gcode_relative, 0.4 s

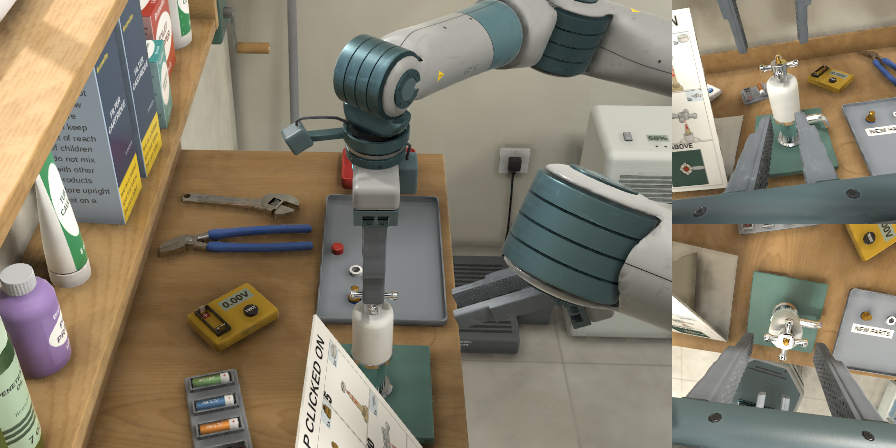R 676 64 1068, 0 0 -100, 18 -98 0, 70. L 566 45 1010, 90 14 -42, 16 -99 0, 26. Base. Camera 554 852 1775, 16 -76 -62, -98 -20 -1

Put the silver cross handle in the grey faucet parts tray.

T1 G91 G1 X-0.1 Y-2.0 Z-1.0
